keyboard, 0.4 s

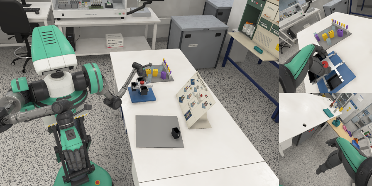R -218 791 578, 0 100 0, 48 0 -88, 96, tips 15 -12 123, 21 106 124, 4 106 125, -13 107 122, -28 104 102. L 101 1060 1578, 32 95 1, 1 1 -100, 43, tips 15 -18 124, 24 -76 126, 6 -76 125, -10 -40 62, -21 -40 57. Base. Camera 1245, 3 61 79, 100 -5 0

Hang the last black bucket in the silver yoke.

L> d38 f12 s81 e12 j3 x1 ring 0 0 3
